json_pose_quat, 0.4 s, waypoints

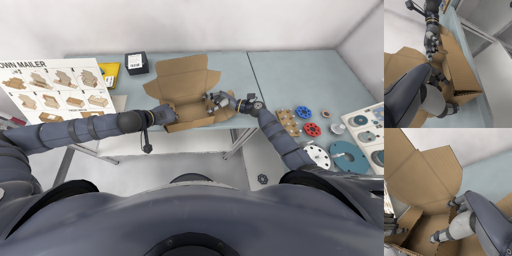R 497 -97 915, -16 93 -33, 98 18 5, 51, tips 26 2 127, 20 91 128, 6 45 65, -10 42 57, -22 42 52. L 421 92 911, 46 6 -89, -27 96 -8, 31, tips 15 -14 125, 14 -76 125, 6 -43 71, -10 -40 63, -21 -39 57. Base. Head -2 64. Camera 106 -3 1451, 44 -2 -90, -4 -100 0
{"right": {"position": [0.497, -0.097, 0.915], "rotation": [0.433, -0.510, -0.636, -0.384], "gripper": 0.051, "thumb": [0.026, 0.002, 0.127], "index": [0.020, 0.091, 0.128], "middle": [0.006, 0.045, 0.065], "ring": [-0.010, 0.042, 0.057], "little": [-0.022, 0.042, 0.052]}, "left": {"position": [0.421, 0.092, 0.911], "rotation": [0.239, -0.143, 0.960, -0.007], "gripper": 0.031, "thumb": [0.015, -0.014, 0.125], "index": [0.014, -0.076, 0.125], "middle": [0.006, -0.043, 0.071], "ring": [-0.010, -0.040, 0.063], "little": [-0.021, -0.039, 0.057]}, "base": [0.000, 0.000, 0.000], "head": [-0.042, 1.118]}

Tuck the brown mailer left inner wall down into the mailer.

{"right": {"position": [0.496, -0.096, 0.900], "rotation": [0.438, -0.515, -0.635, -0.374], "gripper": 0.053, "thumb": [0.015, 0.000, 0.126], "index": [0.015, 0.092, 0.127], "middle": [0.007, 0.044, 0.065]}, "left": {"position": [0.427, 0.099, 0.895], "rotation": [0.199, -0.086, 0.966, 0.142], "gripper": 0.014, "thumb": [0.015, -0.025, 0.124], "index": [0.016, -0.066, 0.125], "middle": [0.006, -0.043, 0.072], "ring": [-0.010, -0.041, 0.064], "little": [-0.021, -0.040, 0.058]}}
